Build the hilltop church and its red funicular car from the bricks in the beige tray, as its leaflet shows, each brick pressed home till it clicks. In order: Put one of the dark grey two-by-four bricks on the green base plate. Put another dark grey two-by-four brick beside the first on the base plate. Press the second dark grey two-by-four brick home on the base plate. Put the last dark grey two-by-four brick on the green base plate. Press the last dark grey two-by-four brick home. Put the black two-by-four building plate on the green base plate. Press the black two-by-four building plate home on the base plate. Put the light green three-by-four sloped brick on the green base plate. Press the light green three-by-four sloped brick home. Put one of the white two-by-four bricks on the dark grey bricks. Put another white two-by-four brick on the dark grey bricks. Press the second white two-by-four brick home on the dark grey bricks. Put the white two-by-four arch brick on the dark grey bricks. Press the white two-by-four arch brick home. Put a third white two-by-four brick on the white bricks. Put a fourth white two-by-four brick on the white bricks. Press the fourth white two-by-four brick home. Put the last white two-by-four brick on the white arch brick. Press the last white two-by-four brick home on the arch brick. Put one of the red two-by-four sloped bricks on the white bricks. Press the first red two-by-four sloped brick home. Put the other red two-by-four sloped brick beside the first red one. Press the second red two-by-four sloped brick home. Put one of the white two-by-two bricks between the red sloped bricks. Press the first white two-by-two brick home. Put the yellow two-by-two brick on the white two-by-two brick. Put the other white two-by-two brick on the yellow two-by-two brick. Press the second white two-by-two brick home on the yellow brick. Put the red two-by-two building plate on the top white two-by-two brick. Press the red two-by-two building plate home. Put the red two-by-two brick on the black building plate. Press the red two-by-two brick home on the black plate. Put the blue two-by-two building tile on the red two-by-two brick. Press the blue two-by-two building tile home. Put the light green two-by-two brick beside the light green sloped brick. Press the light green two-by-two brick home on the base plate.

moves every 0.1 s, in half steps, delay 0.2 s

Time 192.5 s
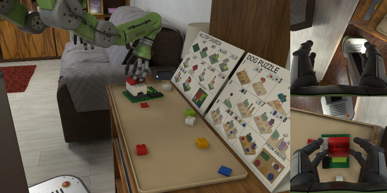C524 R486606545466593483457501590076t519454646i518546646m482537646r482462647e456547497 L416584611500600500556500417126t518574647i518426647m482426647r482574647e374545550

R498504498
hold
hold
Rm500514500r500487500
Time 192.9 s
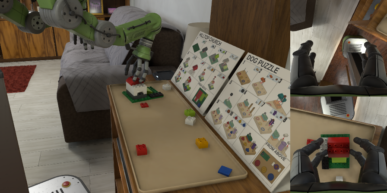C524 R486607545466593483457501590076t519454646i518546646m482537646r482462647e456548497 L416584611500600500556500417126t518574647i518426647m482426647r482574647e374545550

Rm500515500r500485500
Rm500515500r500485500
Rm500506499r500495499
Rm500499500r500502500
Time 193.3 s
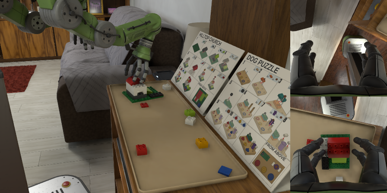C524 R486607545466593483457501590076t519454646i518546646m482550647r482449647e456548497 L416584611500600500556500417126t518574647i518426647m482426647r482574647e374545550

Rm500496500r500504500
Rr500504500
hold
hold
R500486498
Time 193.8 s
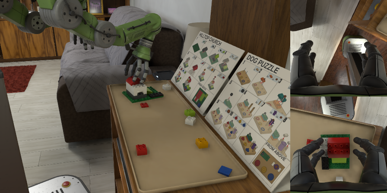C524 R486607545466593483457501590076t519454646i518546646m482548646r482452647e456548497 L416584611500600500556500417126t518574647i518426647m482426647r482574647e374545550

R498474500502498498500
R496474508504488492500
R494480518508474484500
R490488530518460476500
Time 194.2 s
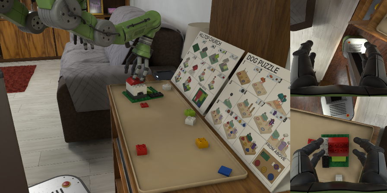C524 R485603546471594483451501587076t519454646i518546646m482548646r482452647e455546497 L416584611500600500556500417126t518574647i518426647m482426647r482574647e374545550

R486496538524450472500
R486498538526450474500
R490498532524458480500
R494504520518472486500
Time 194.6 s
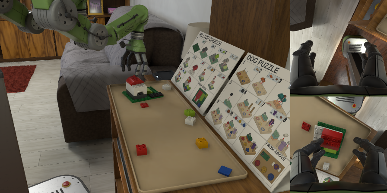C524 R484602555495600494424500565076t519454646i518546646m482548646r482452647e447552495 L416584611500600500556500417126t518574647i518426647m482426647r482574647e374545550

R496510508510486494500
R498514502504496498500
R500516500
R498522500
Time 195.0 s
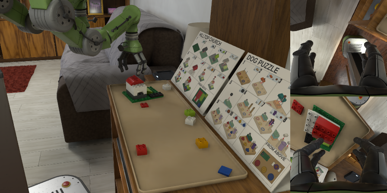C524 R483604557500600500418500557076t519454646i518546646m482548646r482452647e444555493 L416584611500600500556500417126t518574647i518426647m482426647r482574647e374545550

R496530500
R494536498
R494538498
R496536496
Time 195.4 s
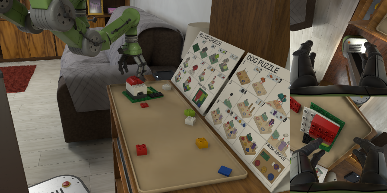C524 R483607558502600499418503558079t520451645i518546646m482548646r482452647e444555494 L415584610500600500556500417126t518574647i518426647m482426647r482574647e374545550

R500530492
R502502488
R504476486
R504474490
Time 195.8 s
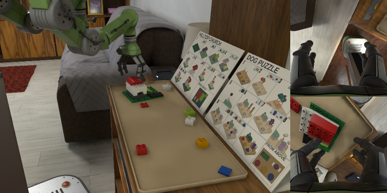C524 R483607558503600497418504557079t519451646i518546646m482548646r482452647e443555494 L416584611500600500556500417126t518574647i518426647m482426647r482574647e374546550

R500482494
hold
R498496498
R502498496i500497500m500497500r500503500
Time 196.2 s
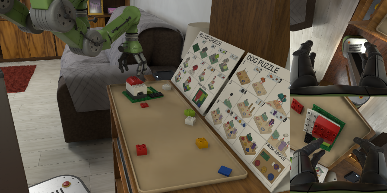C524 R483604557500600500418500557076t519454646i518546646m482548646r482452647e444555493 L416584611500600500556500417126t518574647i518426647m482426647r482574647e374545550

R510494486500498500500t499506500i500491500m500491500r500508500
R522488470t499511500i500488500m500488500r500512500
R539486440500498500500t500511500i500488500m500488500r500512500
R553486413t500506500i500495500m500495500r500505500
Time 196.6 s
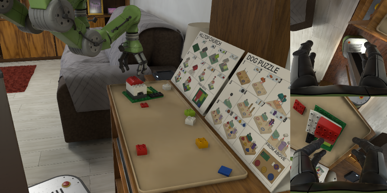C524 R486602554500600500418500557063t518460646i518539646m482541646r482459647e444555491 L416584611500600500556500417126t518574647i518426647m482426647r482574647e374545550

R563492397500496500500t500505500i500496500m500495500r500505500
R571496391t500503500i500496500m500496500r500505500
R573500389498496500500t500510498i500485497m500485497r500515497
R573502389498496500500t500501500i500498500m500498500r500502500
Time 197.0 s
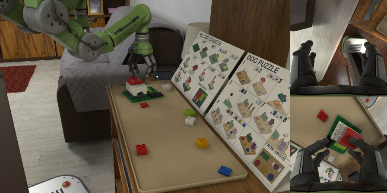C524 R499600533500600501416500555048t518468647i518532646m482533646r482467647e445556481 L416584610500600500556500417126t518574647i518426647m482426647r482574647e374545550

R573508389498496500500i500503501
R573516389498496500500
R573528389498496498500
R573540389498496498500
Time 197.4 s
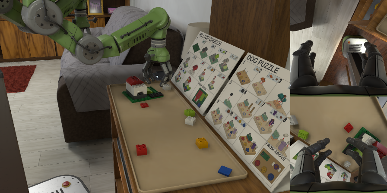C524 R515602509499600501414499552044t518469646i518530647m482530646r482470647e449556473 L416584611500600500556500417126t518574647i518426647m482426647r482574647e374545550

R573552389498496498500r500499500
R571556391498496498500
R563550403
R553540421500498498500
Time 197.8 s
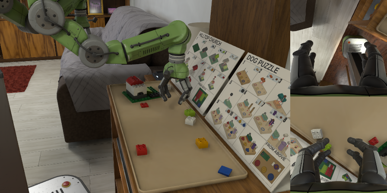C524 R531613485499600500413499549045t518469646i518531647m482531646r482469647e457557467 L416584610500600500556500417126t518574647i518426647m482426647r482574647e374545550

R533528448
R516514474
R504506490
hold
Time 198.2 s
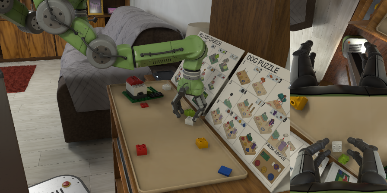C524 R539620473499600501412499548045t518469646i518531647m482531646r482469647e463556464 L416584610500600500556500417126t518574647i518426647m482426647r482574647e374545550

hold
hold
hold
hold
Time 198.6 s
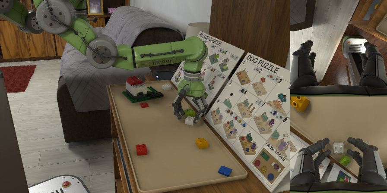C524 R539620472500600500412499548045t518469646i518531647m482531646r482469647e463556464 L416584610500600500556500417126t518574647i518426647m482426647r482574647e374545550

hold
R498498502
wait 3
R500508500
R500516500498498498500
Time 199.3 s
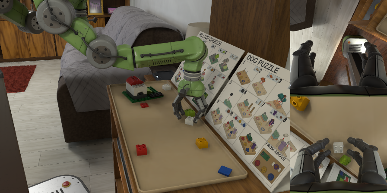C524 R539620473500600500412500548045t518469646i518531647m482531646r482469647e463556464 L416584610500600500556500417126t518574647i518426647m482426647r482574647e374545550

R498518500
R498514500
R498508500
R498504498
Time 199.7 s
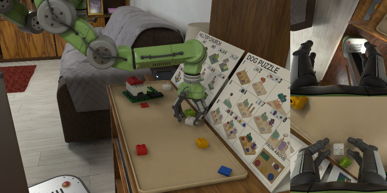C524 R540624473500600499412500548045t518469646i518531647m482531646r482469647e463556464 L416584610500600500556500417126t518574647i518426647m482426647r482574647e374545550

hold
hold
hold
Rm500491500r500509500
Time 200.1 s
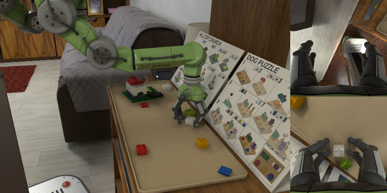C524 R540625473500600499412501548045t518469646i518531647m482531646r482469647e463557464 L416584610500600500556500417126t518574647i518426647m482426647r482574647e374545550

hold
Rm500491500r500509500
Rm500495500r500505500
Rm500495500r500505500
Rm500493500r500507499
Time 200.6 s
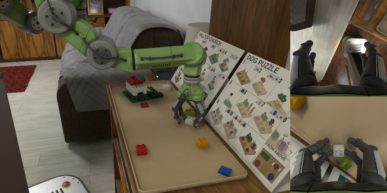C524 R540624473500600499412501548045t518469646i518531647m482522648r482478648e463557464 L416584610500600500556500417126t518574647i518426647m482426647r482574647e374545550

Rm500491499r500510498
Rm500489498r500512497
Rm500487496r500514496
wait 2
R488486514500494500500
R474468530500486500500
R453442552500474500500
R433422577500462502500
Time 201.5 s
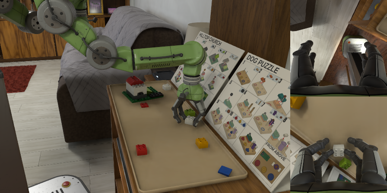C524 R538623475500600500411500545045t518469646i518531647m482521648r482479648e460557465 L416584610500600500556500417126t518574647i518426647m482426647r482574647e374545550

R421426593500456502500
R417440599500452502500
R415464601500450502500
R415486601500450502500
